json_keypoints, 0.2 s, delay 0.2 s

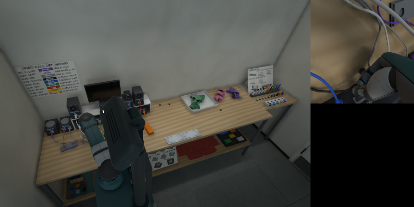R 195 -699 44, -42 -72 -55, 79 0 -61, 0, tips 18 40 125, 17 54 125, 6 45 63. Base. Camera 6 493 1282, -27 -70 -66, -94 34 3
{"arm": {"points": [245.2, -612.1, 109.9, 187.0, -699.0, 50.3, 202.8, -699.0, 38.1], "thumb": [17.5, 39.6, 124.6], "index": [17.3, 54.4, 125.5], "middle": [6.4, 44.9, 63.0]}, "base": [0.0, 0.0, 0.000]}

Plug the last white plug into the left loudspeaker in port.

{"arm": {"points": [245.9, -613.1, 110.4, 187.8, -700.6, 51.4, 203.7, -700.6, 39.3], "thumb": [16.7, 53.2, 120.3], "index": [18.4, 42.6, 121.2], "middle": [6.4, 45.0, 63.3]}, "base": [0.1, 0.0, 0.000]}
